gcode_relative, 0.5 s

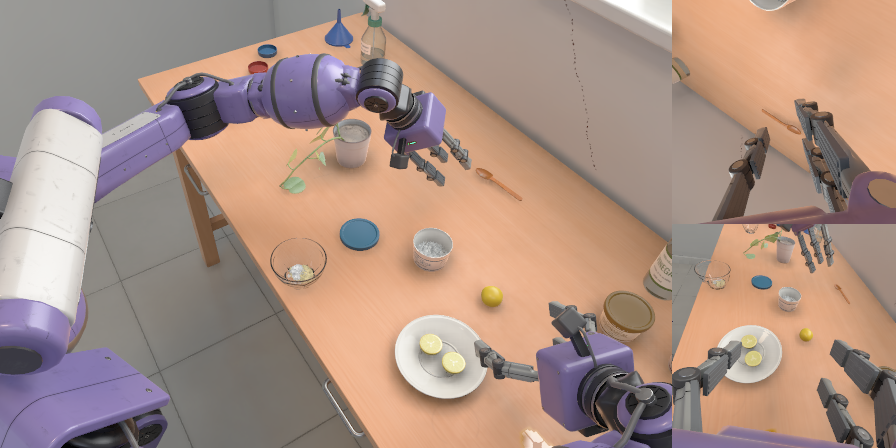R 690 -312 154, 21 76 -62, 96 -26 0, 105. L 876 53 114, 59 -21 -78, -48 69 -55, 41. Camera 269 -508 818, 35 57 -74, 85 -52 0

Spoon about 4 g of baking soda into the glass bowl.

T2 G91 G1 X87.3 Y-18.8 Z-28.8 A-17.1 B-7.0 C30.1 S21.3
